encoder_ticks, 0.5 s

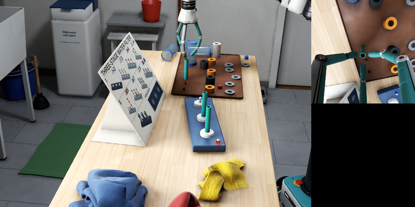R joints 110 62 -100 88 -83 94 88, 560 -347 946, 0 0 -100, -47 88 0, 30, tips 0 -21 200, 19 11 200, -18 10 200. Torso joints 280. Base. Camera 1021 1438 1642, -16 -88 -46, -98 18 0
3303,2751,913,3048,1098,3113,3046,30,0,-21,200,19,11,200,-18,10,200,280,0,0,2048

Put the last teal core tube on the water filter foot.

3296,2752,900,3051,1095,3094,3047,30,0,-21,200,19,11,200,-18,10,200,279,0,0,2048
